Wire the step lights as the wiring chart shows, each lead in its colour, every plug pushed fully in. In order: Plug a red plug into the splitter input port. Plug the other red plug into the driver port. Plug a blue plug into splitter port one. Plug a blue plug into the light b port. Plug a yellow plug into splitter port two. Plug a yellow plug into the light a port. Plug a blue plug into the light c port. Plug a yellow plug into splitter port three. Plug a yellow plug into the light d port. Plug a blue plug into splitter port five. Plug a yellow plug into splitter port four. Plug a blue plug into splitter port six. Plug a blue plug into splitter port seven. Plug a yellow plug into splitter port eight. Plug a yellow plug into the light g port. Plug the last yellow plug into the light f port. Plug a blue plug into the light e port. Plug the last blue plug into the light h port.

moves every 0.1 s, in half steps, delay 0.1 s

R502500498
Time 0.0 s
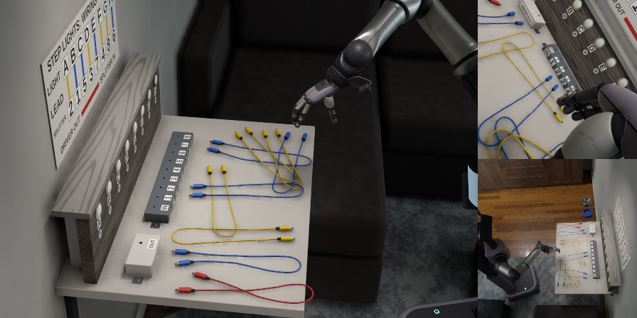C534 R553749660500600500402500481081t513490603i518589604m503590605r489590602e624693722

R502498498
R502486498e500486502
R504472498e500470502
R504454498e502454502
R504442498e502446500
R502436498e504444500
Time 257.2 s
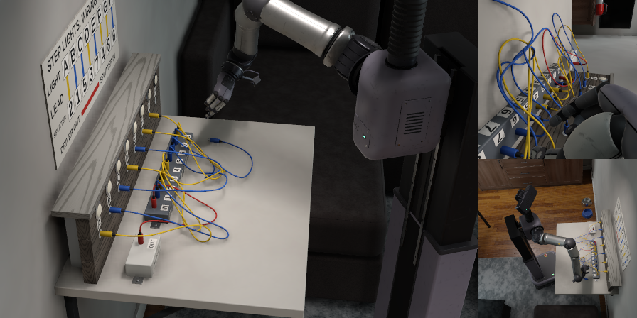C534 R485771707438578497499495400016t512519604i513559606m505537562r491534555e517682684

R523604527500498500500
R512584512
R507562506502500499500e516542521
R503536501
R502518499
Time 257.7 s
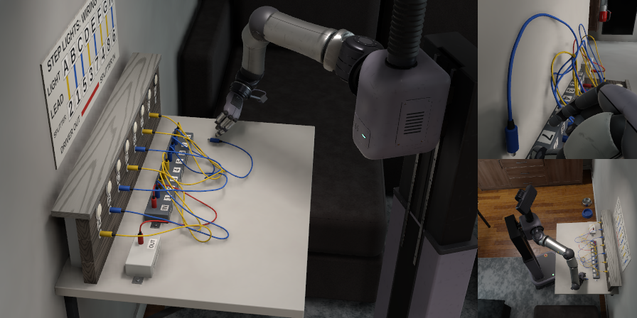C534 R490791713438578494501494400016t512519604i513559606m505537562r491534555e521700694

hold
hold
hold
R496510502500504500500
R493518505502506499500
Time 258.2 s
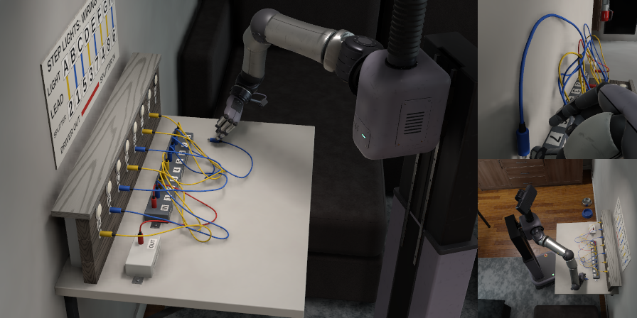C534 R490793713438579495501494400016t512519604i513559606m505537562r491534555e522701695

R494526507502508499500
R495530504
R497528503
R500524500
R500518500
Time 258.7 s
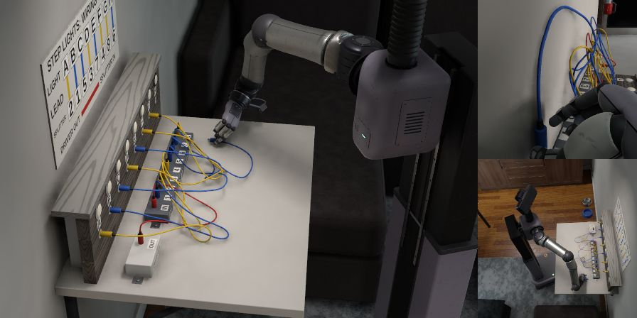C534 R489798714439579498497495400016t512519604i513559606m505537562r491534555e523705696

hold
R499508498t502500501
R497508499
Rt504500501
Rt503504501i500495500
Rt503505500i500494500
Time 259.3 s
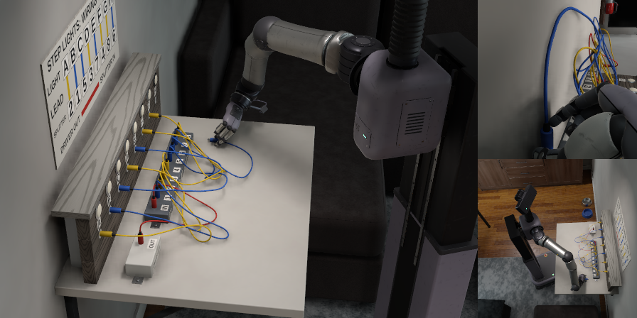C534 R489799715438579498497495400015t510520604i513559606m505537562r491534555e523707696

Rt503506500i500494500
Rt503507500i501493500
R497508499500500500500i501493500
Rt503507500i501492500
Rt503507499i502490499
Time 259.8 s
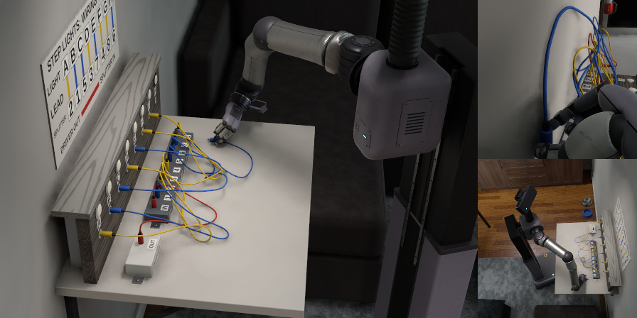C534 R489799714438579498497495400007t510525605i512554606m505537562r491534555e523707696

R498508501t502507499i501489498
Rt502504499i501491498
Rt502508498i502487496m500500499r500500499
Rt503512496i503483494m500500497r500500497
Ri503482494
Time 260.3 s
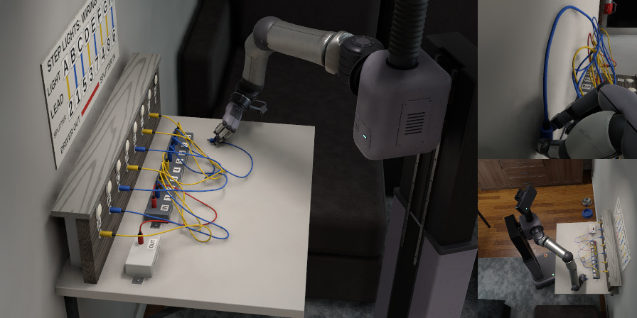C534 R489799714438578498497495400002t511529605i513551607m505537562r491534555e524707696

Rt503513496i503482494m500500497
Rm500500497r500500498
Rr500500498
hold
Rt502512496m500500497r500500498
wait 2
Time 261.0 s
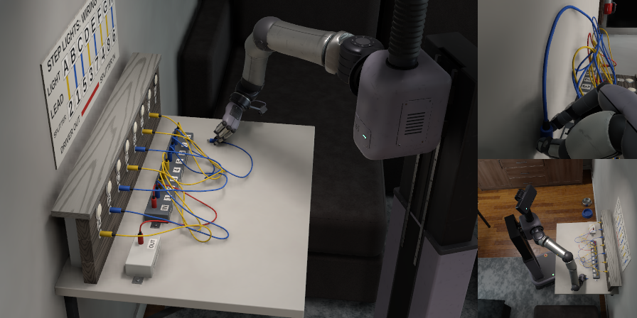C534 R489799714438578497497494400001t511530605i513550607m506537556r492534550e524707696

R498486501m500500498r500501498
R498458501
R495418498504502498500t502511497i502485495m500501498
R493384499508502499500t502508498i502490497m500501499r500501499
R483358505513504499500t502508498i502491497m500500501r500501500
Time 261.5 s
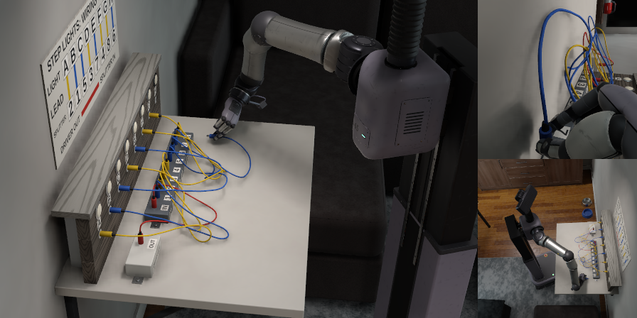C534 R488793715438579498497495400002t511529605i513549607m506537553r492535548e522701695

R470352516521506497500t503511497i502490497
R440378533534508498500t502512496i501489496
R414418549547510497500t502513496i501488496
R392474558556510497500t503514495i502486495m500500499r500500499
R386520559557510497500t503515495i503485495
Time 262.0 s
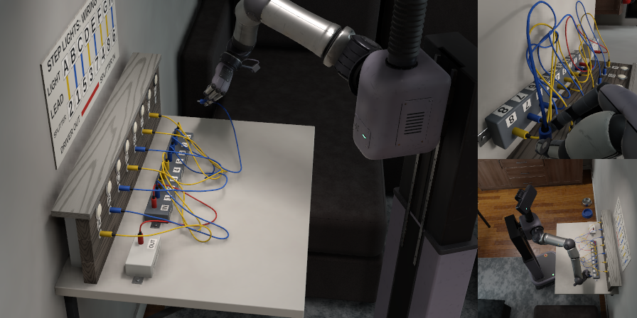C534 R480767720440579516492514401002t511528605i513549606m506537554r491536548e517680682

R393550549549510496500t503514496
R404558536538508496500r500501500
R425552522525506498500
R444542512515502500500
R467526506
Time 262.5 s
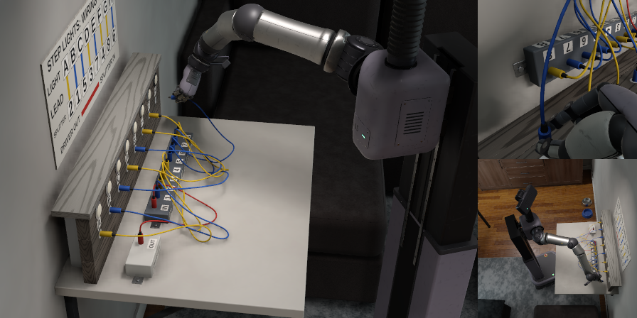C534 R458774731444571543488545411002t511528605i515548607m506537553r491536547e511691676

hold
Rt504511497i500490496
Rt504508498i499492497m500500501r500499500
Rm500500502r500499501
Ri500492498r500499502
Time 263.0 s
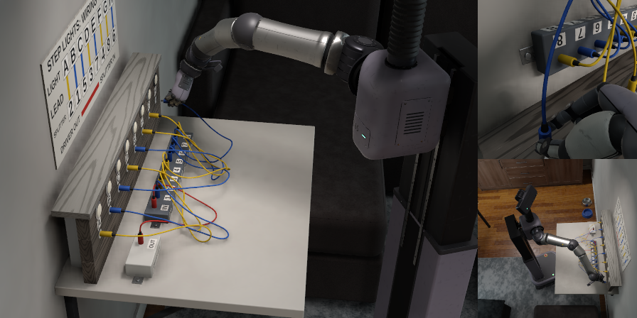C534 R454777732444569546487547413002t512528605i514549606m506537553r491536547e511696677

Rm500500502
Rt500509497
hold
hold
R498496495500494500500
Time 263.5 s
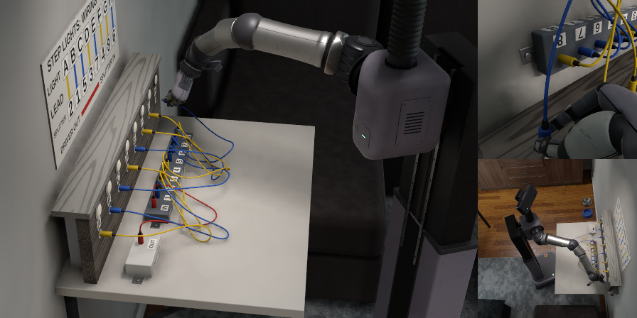C534 R454777732444569546487547413003t513528605i513549607m506537556r492535549e511696677

R491494491501488497500
R489494490
R489496494
R488498497
R489500500
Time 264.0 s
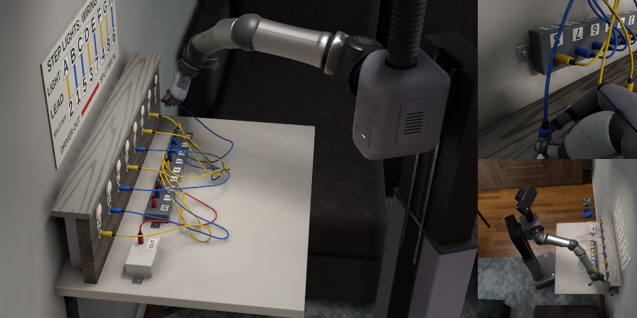C534 R452776730443570543492548412003t513528605i513550607m506537556r492535549e511697677

R489500500
R494500501t499508498
R496500502
R500500504
hold
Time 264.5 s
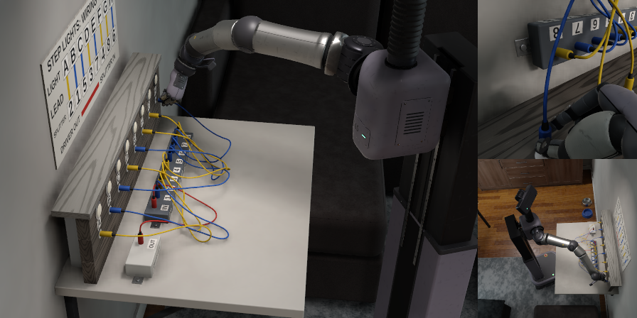C534 R450776731443570543493548412003t512528605i513549607m506537556r492535549e511699678

R500500504
hold
hold
Rt502509498i502490497
Rt502510497i502489496
